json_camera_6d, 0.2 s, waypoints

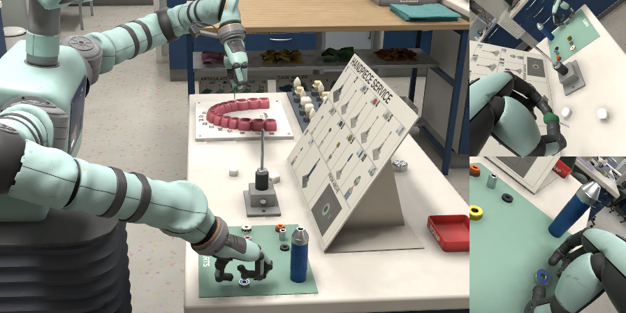R 13 211 1090, 0 81 58, 100 -4 5, 19, tips 14 18 91, 14 61 91, 6 37 62. L 3 -152 1475, 0 92 40, -40 -37 84, 4, tips 15 -27 90, 16 -48 92, 5 -38 54. Base. Camera 642, 0 -91 -40
{"right": {"position": [0.013, 0.211, 1.090], "rotation": [-0.060, -0.583, 0.810, 0.998, -0.039, 0.046], "gripper": 0.019, "thumb": [0.014, 0.018, 0.091], "index": [0.014, 0.061, 0.091], "middle": [0.006, 0.037, 0.062]}, "left": {"position": [0.003, -0.152, 1.475], "rotation": [-0.917, 0.164, -0.363, -0.398, -0.368, 0.840], "gripper": 0.004, "thumb": [0.015, -0.027, 0.090], "index": [0.016, -0.048, 0.092], "middle": [0.005, -0.038, 0.054]}, "base": [0.000, 0.000, 0.000]}

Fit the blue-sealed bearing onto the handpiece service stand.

{"right": {"position": [0.014, 0.213, 1.091], "rotation": [-0.060, -0.583, 0.810, 0.998, -0.038, 0.046], "gripper": 0.019, "thumb": [0.014, 0.018, 0.090], "index": [0.014, 0.061, 0.091], "middle": [0.006, 0.037, 0.062]}, "left": {"position": [0.003, -0.152, 1.475], "rotation": [-0.917, 0.164, -0.363, -0.398, -0.366, 0.841], "gripper": 0.000, "thumb": [0.015, -0.030, 0.089], "index": [0.016, -0.044, 0.089], "middle": [0.005, -0.037, 0.054]}, "base": [0.000, 0.000, 0.000]}
